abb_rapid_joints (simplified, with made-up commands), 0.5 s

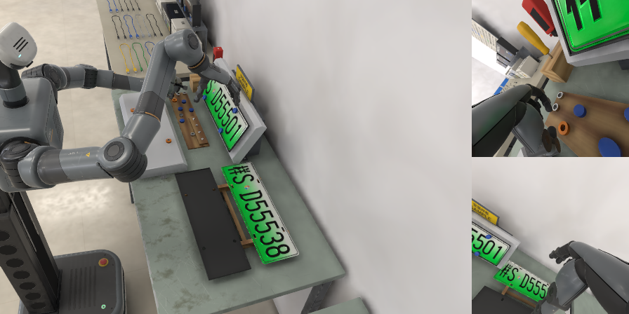R joints 99 49 -57 92 74 -95 61, 629 -53 488, 0 0 -100, 100 0 0, 96, tips 17 -13 122, 29 106 123, 6 107 125, -18 107 121. L joints 24 59 -30 70 22 -73 77, 574 616 38, -12 14 -98, -43 -90 -7, 15, tips 17 -24 108, 26 -69 109, 6 -44 75, -13 -40 67. Torso joints 721. Base. Camera 388 -1045 1209, 23 69 -69, 97 -23 9
T_ROB_R: MoveAbsJ [98.9,49.0,-57.2,91.5,73.9,-95.1,61.1], v10, fine, tool0;
T_ROB_R: g_MoveTo 96.0;
T_ROB_R: Set_thumb [16.9,-12.8,121.9];
T_ROB_R: Set_index [29.1,106.0,123.5];
T_ROB_R: Set_middle [5.6,107.0,124.6];
T_ROB_R: Set_ring [-18.0,106.9,121.1];
T_ROB_L: MoveAbsJ [23.6,58.6,-29.9,70.1,21.6,-73.3,76.7], v10, fine, tool0;
T_ROB_L: g_MoveTo 15.1;
T_ROB_L: Set_thumb [16.9,-24.5,107.7];
T_ROB_L: Set_index [25.9,-68.6,108.9];
T_ROB_L: Set_middle [5.6,-43.6,74.7];
T_ROB_L: Set_ring [-13.1,-40.3,66.5];
Set_torso [720.9];
Set_base [0.0,0.0,0.0];

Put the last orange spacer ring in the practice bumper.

T_ROB_R: Set_thumb [16.8,-12.7,121.9];
T_ROB_R: Set_index [29.1,105.9,123.5];
T_ROB_R: Set_ring [-18.0,106.8,121.1];
T_ROB_L: MoveAbsJ [22.9,57.1,-30.6,69.6,20.1,-72.6,78.2], v30, fine, tool0;
T_ROB_L: g_MoveTo 14.9;
T_ROB_L: Set_thumb [17.0,-24.3,107.7];
T_ROB_L: Set_index [25.4,-67.8,108.8];
T_ROB_L: Set_middle [5.6,-43.7,74.4];
T_ROB_L: Set_ring [-13.2,-40.3,66.6];
